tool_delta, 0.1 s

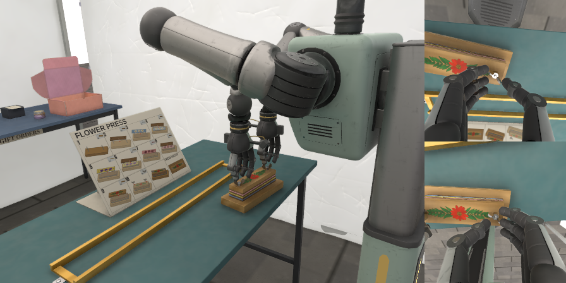R 184 438 1082, -1 100 -1, 58 2 82, 15, tips 0 -18 145, 23 16 147, 0 16 146, -23 16 147. L 75 439 960, 0 100 0, -57 0 -82, 23, tips 0 21 145, 23 -20 147, 0 -19 146, -23 -20 147. Base. Camera 554, -1 32 95, 100 3 0

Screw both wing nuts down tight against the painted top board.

R500501513500500509501t500500500i500500500m500500500r500500500 L500500517500500495501t500500500i500500500m500500500r500500500 B500500500
